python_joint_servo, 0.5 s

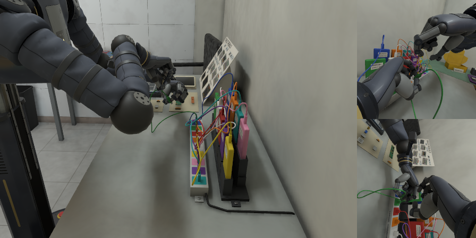R joints 53 15 -80 124 9 -83 28, 432 84 945, 50 -9 -86, 49 85 19, 17, tips 17 24 107, 17 69 107, 6 43 74, -10 40 66, -22 39 60. L joints 13 38 -29 92 125 -54 -43, 441 85 878, -29 -83 -48, -71 52 -47, 0, tips 17 -37 106, 20 -55 107, 7 -45 62, -10 -43 56, -22 -42 51. Torso joints 705. Base. Camera 382 -842 1265, 9 90 -44, 100 -9 1
right.servo_j([0.934, 0.263, -1.403, 2.156, 0.157, -1.455, 0.490])
right.gripper.move(0.017)
right.move_thumb(0.017, 0.024, 0.107)
right.move_index(0.017, 0.069, 0.107)
right.move_middle(0.006, 0.043, 0.074)
right.move_ring(-0.010, 0.040, 0.066)
right.move_little(-0.022, 0.039, 0.060)
left.servo_j([0.222, 0.656, -0.511, 1.607, 2.177, -0.944, -0.743])
left.gripper.move(0.000)
left.move_thumb(0.017, -0.037, 0.106)
left.move_index(0.020, -0.055, 0.107)
left.move_middle(0.007, -0.045, 0.062)
left.move_ring(-0.010, -0.043, 0.056)
left.move_little(-0.022, -0.042, 0.051)
torso.move(0.705)
base.move(0.000, 0.000, 0.000)

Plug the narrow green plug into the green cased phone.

right.servo_j([0.866, 0.217, -1.503, 2.068, -0.059, -1.451, 0.554])
right.gripper.move(0.009)
right.move_thumb(0.018, 0.030, 0.106)
right.move_index(0.017, 0.064, 0.107)
right.move_little(-0.021, 0.039, 0.060)
left.servo_j([0.223, 0.656, -0.511, 1.609, 2.177, -0.943, -0.742])
left.move_thumb(0.019, -0.044, 0.102)
left.move_index(0.021, -0.047, 0.102)
left.move_little(-0.021, -0.042, 0.051)
